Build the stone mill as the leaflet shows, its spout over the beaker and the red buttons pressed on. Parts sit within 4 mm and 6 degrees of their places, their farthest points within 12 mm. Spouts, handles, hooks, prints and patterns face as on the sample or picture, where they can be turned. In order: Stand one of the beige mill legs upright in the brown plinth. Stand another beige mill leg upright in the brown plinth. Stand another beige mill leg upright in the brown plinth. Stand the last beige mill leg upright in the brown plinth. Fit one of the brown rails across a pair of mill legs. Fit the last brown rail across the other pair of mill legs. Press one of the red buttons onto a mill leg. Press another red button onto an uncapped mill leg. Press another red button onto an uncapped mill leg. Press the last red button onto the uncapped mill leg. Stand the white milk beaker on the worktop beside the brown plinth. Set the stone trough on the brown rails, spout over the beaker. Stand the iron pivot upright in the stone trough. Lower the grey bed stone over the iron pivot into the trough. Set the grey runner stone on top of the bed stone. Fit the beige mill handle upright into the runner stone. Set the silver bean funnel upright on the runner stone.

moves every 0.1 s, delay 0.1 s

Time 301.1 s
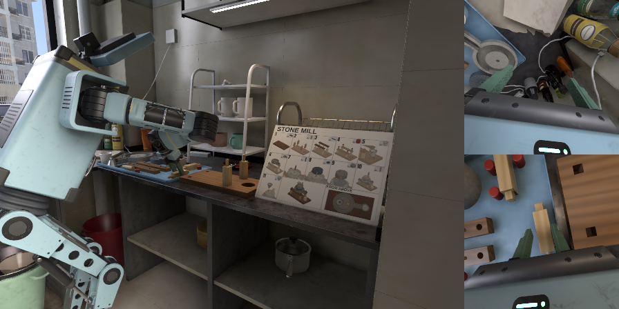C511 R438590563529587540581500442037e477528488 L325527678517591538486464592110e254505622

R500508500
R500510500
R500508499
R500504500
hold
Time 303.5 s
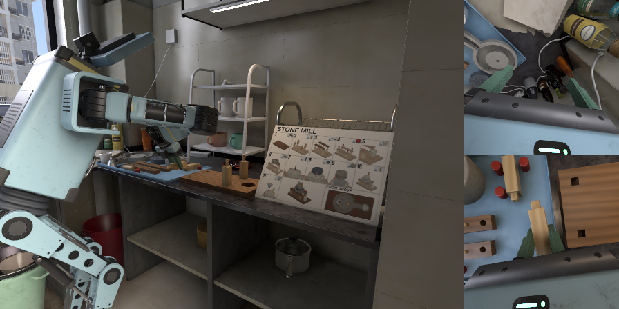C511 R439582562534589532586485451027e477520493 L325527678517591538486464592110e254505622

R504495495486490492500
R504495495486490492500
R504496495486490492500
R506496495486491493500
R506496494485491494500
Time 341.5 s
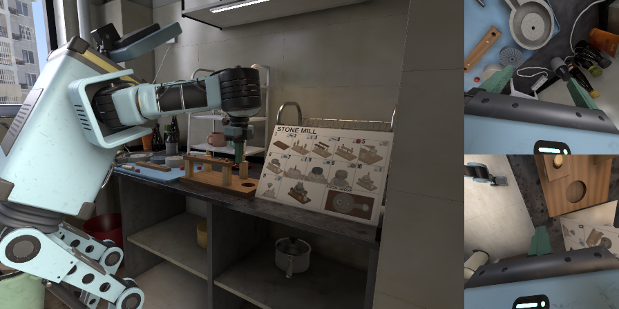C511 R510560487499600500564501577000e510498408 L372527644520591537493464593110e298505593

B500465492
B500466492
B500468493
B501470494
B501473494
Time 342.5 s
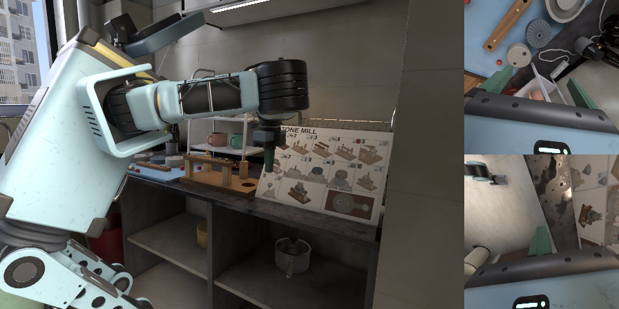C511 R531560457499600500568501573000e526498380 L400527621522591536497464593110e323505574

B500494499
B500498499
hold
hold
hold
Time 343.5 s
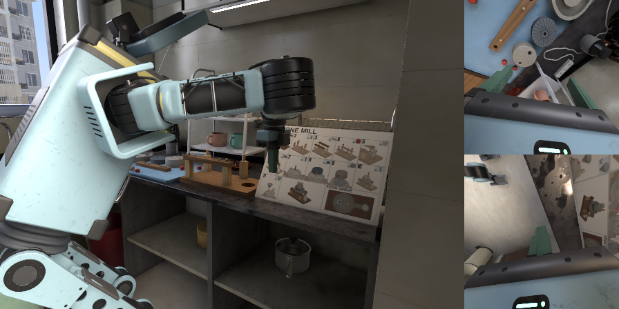C511 R532558455499600500573501569000e527497377 L401530616520592533503465594097e323506572

R501486494500515500500 L493534482494512508460
R501487492500516500500 L493539485493513508472
R501488490500516499500 L495541488494513508500
R501489488500516499500 L496541490494513508500
R502492485500517500500 L496541492493513507500
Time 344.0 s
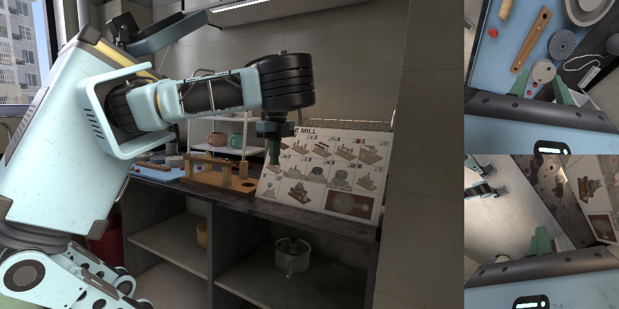C511 R533551450500600500589500545000e525496372 L398550608512597519530478593048e321508570

R502494484500517500500 L497541493493513506500
R502495485500516500500 L498542495493513506500
R501496486500514500500 L498540496493513506500
R501498489500510500500e495499491 L498533497494511505500
R501500493500507500500 L499525498495508504500
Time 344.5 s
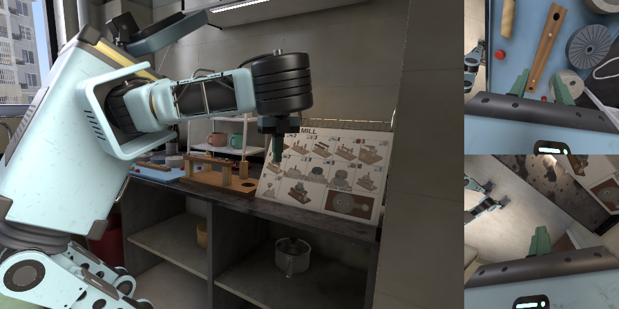C511 R534548442500600500599500517000e521497365 L396573605503600504554495584048e325510573

R500500497 L500515499497504502500
L500507500
L500502500500501500500
hold
hold
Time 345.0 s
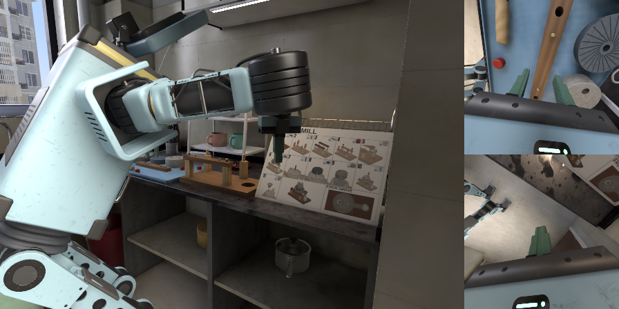C511 R534548441500600500599500512000e521497365 L396579604500600500559500581048e327511574

hold
hold
L500505501
L499511503
L499518504
L500523504
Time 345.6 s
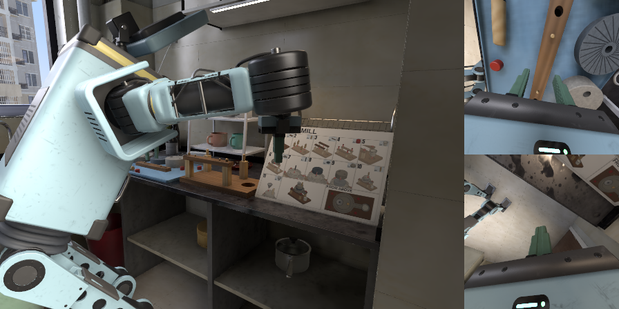C511 R534548441500600500599500513000e521497365 L396583606500600500559500581048e328511575

L500524502
L500521501
L500514500
L500507500
hold
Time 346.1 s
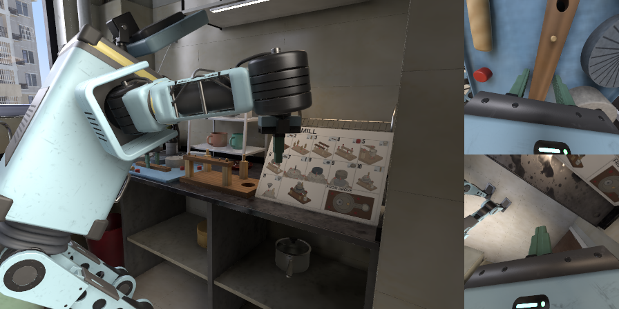C511 R534548441500600500599500513000e521497365 L396592606500600500559500581048e330513576

hold
L500500500500500500460
L500500500500500500460
L500500500500500500460
L500500500500500500490
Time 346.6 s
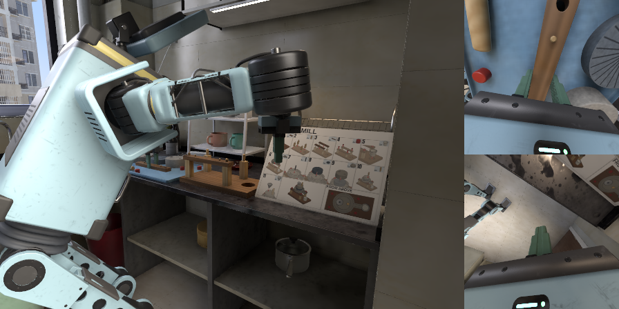C511 R534548441500600500599500513000e521497365 L396593606500600500559500581035e330513576

L500500500500500500490
L500500500500500500490
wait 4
L500496500
L500489500
L502478499
L505468496
L512462491
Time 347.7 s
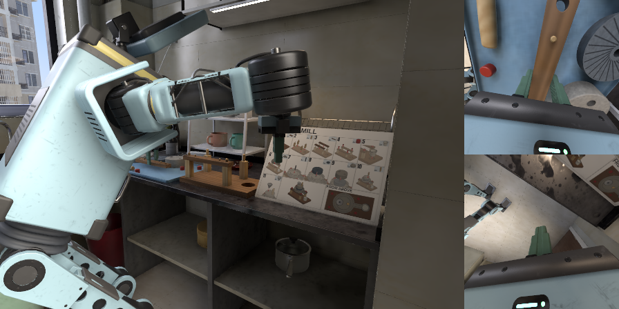C511 R534548441500600500599500513000e521497365 L397584605500600500559500581035e329512575

L520460487e508493505
L529465481e517493510
L536471476
L539477474
L541481472
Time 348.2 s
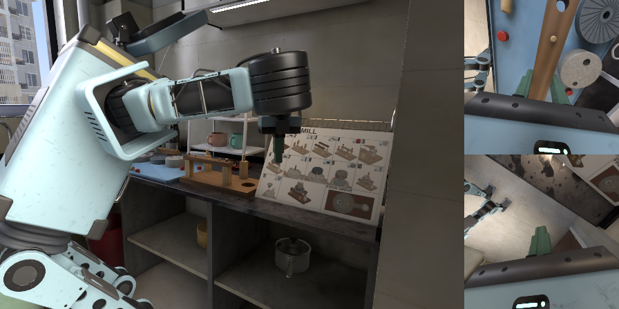C511 R534548441500600500599500513000e521497365 L413566594500600500559500581035e338509580

L543485471499500500500
L544488471e543495512
Re500500501 L544490471e544494509
L543490471500500500500e546495506
L544492470e547496504
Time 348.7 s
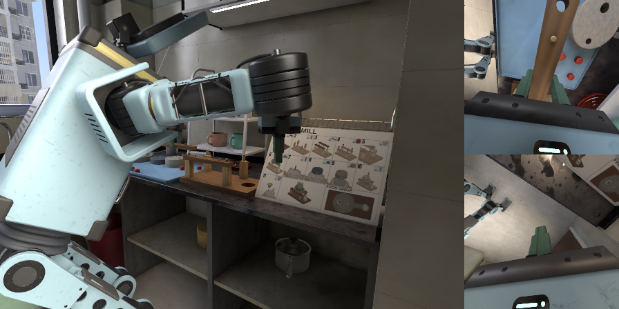C511 R534547441500600500599500513000e521496365 L438559579499600500559501581035e362507586

L544495470e549496501
L544494471500500500500
L545492471
L544496470
L544496470e550495487
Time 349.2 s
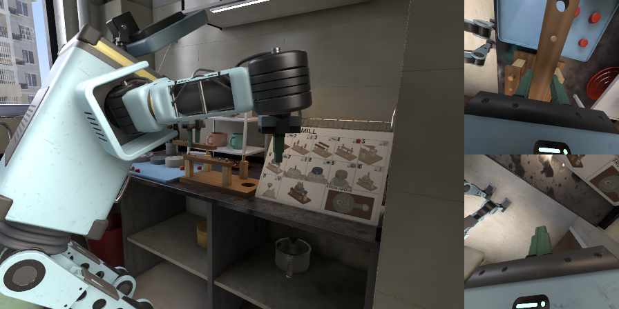C511 R534548441500600500599500513000e521497365 L462556562499600499559501581035e390505583

L544497470500500500500
L543497471
L537498474
L529499480
L519500488
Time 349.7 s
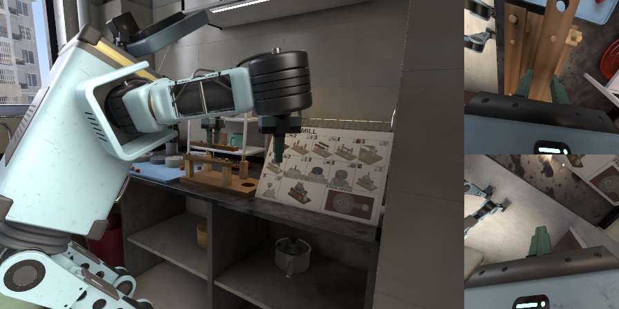C511 R534548441500600500599500513000e521497365 L484555548499600499559501581035e413504574

L509500494
R500500500 L503499498
hold
hold
L500500500
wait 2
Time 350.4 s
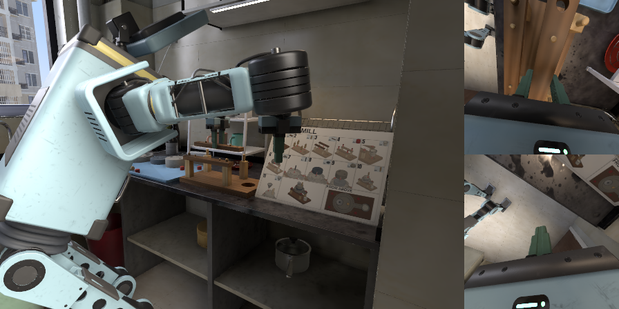C511 R534548441500600500599500513000e521497365 L486555546499600499559501581035e415504572

L504501505
L508501512e503497498
L513502518
L516503521501500499500
L513505517
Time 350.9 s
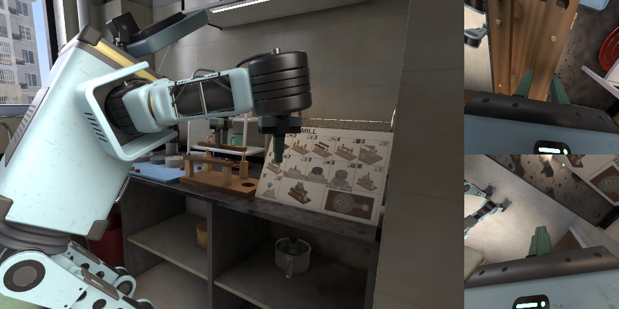C511 R534548441500600500599500513000e521497365 L492556553499600500559501581035e418504571

L508507511
L503508505
L501509501
L500510500
L500510500
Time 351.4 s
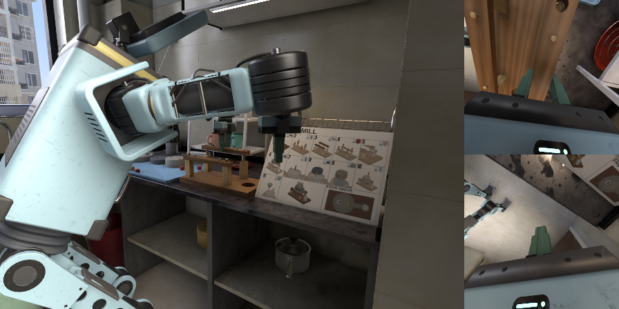C511 R534548441500600500599500513000e521497365 L494561556500600500559500581035e419507570

L499512500
L499515500
L500514500
L500510499
L500507499
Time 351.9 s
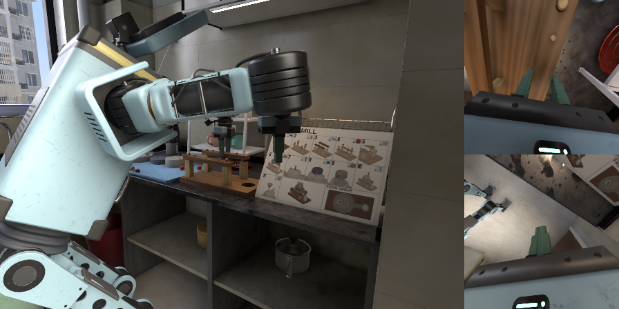C511 R534548441500600500599500513000e521497365 L494566556501600500559500581035e418510570

hold
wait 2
L500505500
L500508499
L500511499
L500514500
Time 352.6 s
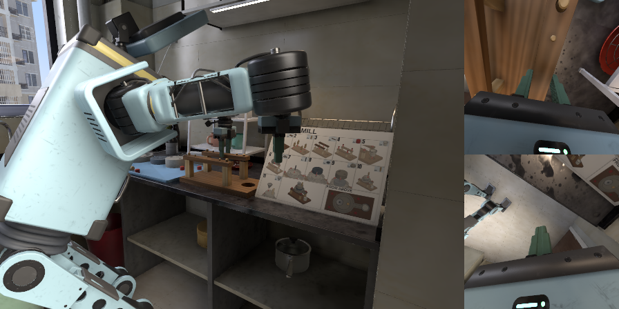C511 R534548441500600500599500513000e521497365 L494567556499600501559500581035e419510570

L500514500
L500516500e498504501
hold
hold
L500509500
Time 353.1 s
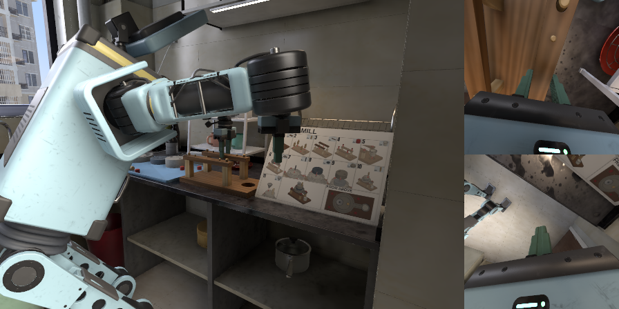C511 R534548441500600500599500513000e521497365 L494567556500600501559499581035e419510570

L500504500499500500510
L500503500
hold
hold
L499497499
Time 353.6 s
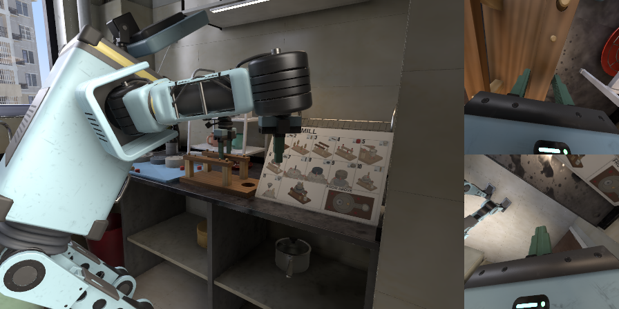C511 R534548441500600500599500513000e521497365 L494568556500600500559500581045e419510570

L500490500
L500483500
L500488500
L500496500
hold
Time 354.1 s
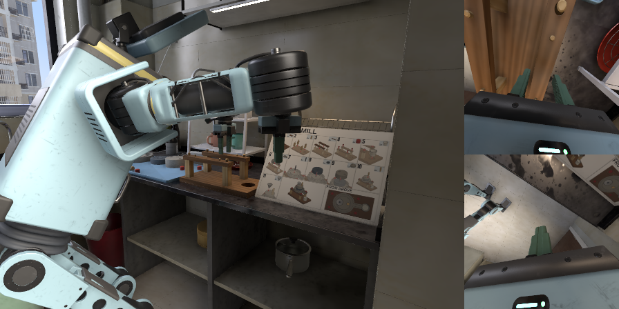C511 R534548441500600500599500513000e521497365 L494563556500600500559500581045e419508570

L500500500500500500460
L500500500500501500460
L500500500500500500460
L500500500500500500470
hold
hold
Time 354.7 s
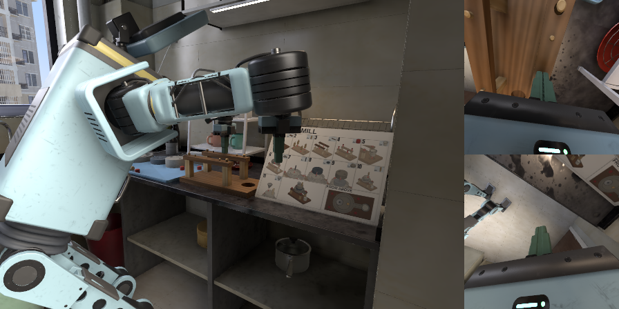C511 R534548441500600500599500513000e521497365 L494562556500600500559500581000e419508570

L500501500
L500505500
L500509500
L500511500
L500514500
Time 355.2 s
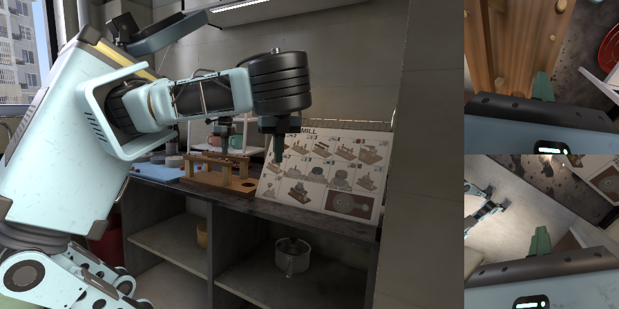C511 R534548441500600500599500513000e521497365 L494564556500600500559500581000e419509570

L500518500
L500522500
L500523500
hold
hold
L500518500
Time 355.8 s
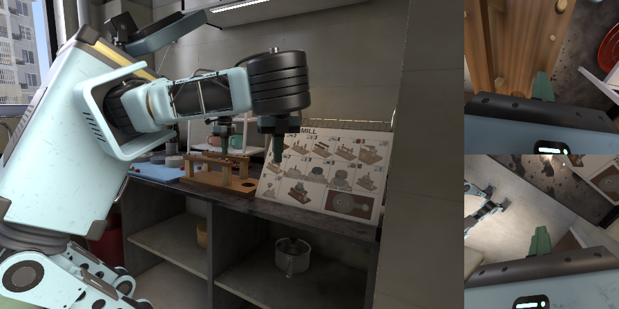C511 R533548441500600500599500513000e521497365 L494564556501600500559499581000e419509570

L500512501
L497502503
L492493507500502500535e492492506
L481488515500505500500
L471488520500507500500
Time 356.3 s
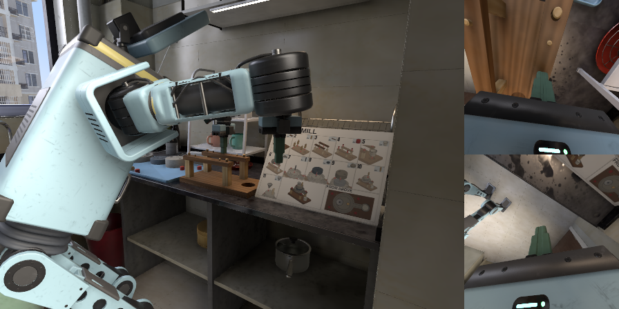C511 R534548441500600500599500513000e521497365 L490561559500600500562500578013e414507573

L464496526500508500500
L461502529500510500500
L459505530500510500500e458501517
L459505530499510501500e458500514
L458507530499510501500e457502512
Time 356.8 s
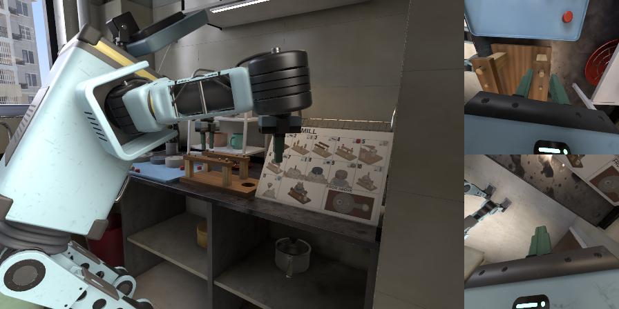C511 R534548441500600500599500513000e521497365 L468561575500600500575500566035e392507583

L459510530500510500500e458504509
L461510530500510500500
L461513529500510500500
L462520527500510500500
L467523525500510500500
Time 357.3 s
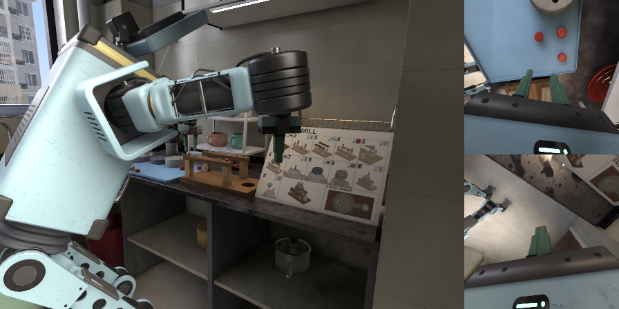C511 R534548441500600500599500513000e521497365 L446569591500600500586500550035e369510586

L475524519500509500500
L483523513500507500500
L490517507500504501500
L496509502
L499504500500500500500
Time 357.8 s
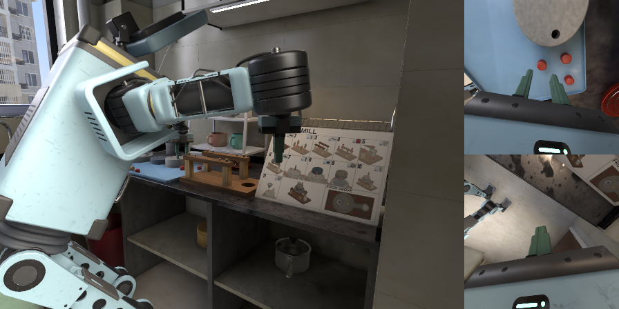C511 R534548441500600500599500513000e521497365 L437579597500600500591501540035e362514585

hold
hold
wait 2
L500504501
L500510501e501501500
L500517501e502503500
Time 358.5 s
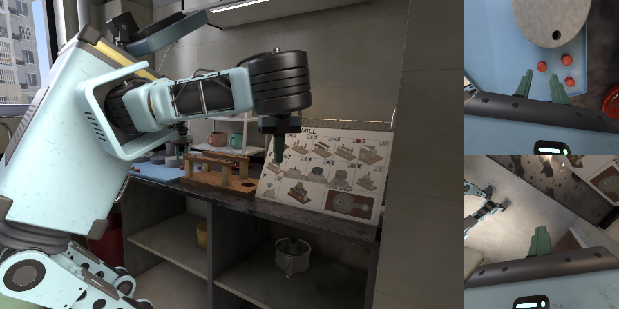C511 R534548441500600500599500513000e521497365 L437581597500600500591500541035e363514585

L500521501e503505500
L500522501
L500518501
L499513500
L500507499
